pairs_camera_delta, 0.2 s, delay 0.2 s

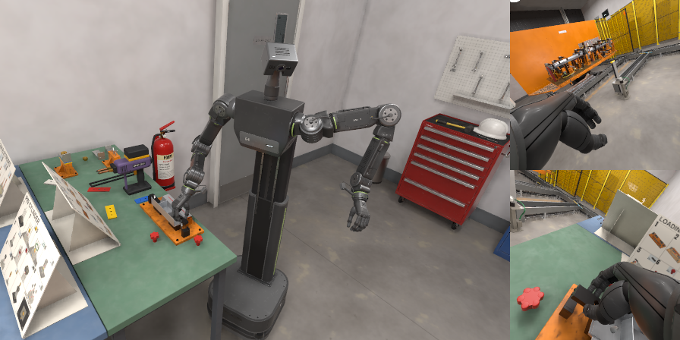R -326 219 1412, 5 94 35, -74 27 -62, 18, tips 12 24 104, 20 54 105, 5 55 105, -8 36 47, -18 35 42. L 394 232 1286, -40 89 20, -23 -31 92, 18, tips 12 -24 105, 17 -55 105, 3 -54 105, -10 -55 102, -23 -56 92. Base. Camera 1009, 10 -87 -49

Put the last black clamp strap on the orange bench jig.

R: position x=-2 y=+8 z=+6 rotation rx=-1.6 ry=-1.4 rz=-1.9 grip=-15 thumb thumb_x=+1 thumb_y=+12 thumb_z=-3 index index_x=-1 index_y=-5 index_z=-1 middle middle_x=+0 middle_y=-6 middle_z=-2 ring ring_x=+0 ring_y=-1 ring_z=+1 little little_x=+0 little_y=+0 little_z=+0 | L: position x=+0 y=+0 z=+0 grip=+1 thumb thumb_x=+0 thumb_y=+0 thumb_z=+0 index index_x=+0 index_y=+0 index_z=+1 ring ring_x=+0 ring_y=+0 ring_z=+0 little little_x=+0 little_y=+0 little_z=+0 | base forward=+0 left=+0 turn_left=+0.0
